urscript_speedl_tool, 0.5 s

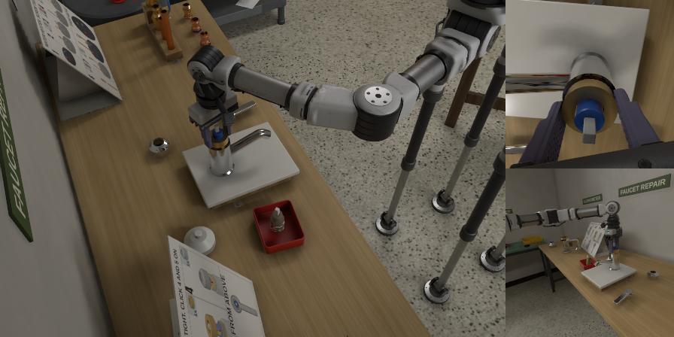R -124 907 838, 1 100 0, -75 0 -66, 49. Base. Camera 1068, -3 78 63, 100 4 0

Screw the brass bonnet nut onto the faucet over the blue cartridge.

speedl(in_tool([0.000, 0.000, 0.000, 0.01, 0.01, 1.82]), a=5)
rq_move(164)
set_base([0.000, 0.000, 0.000])
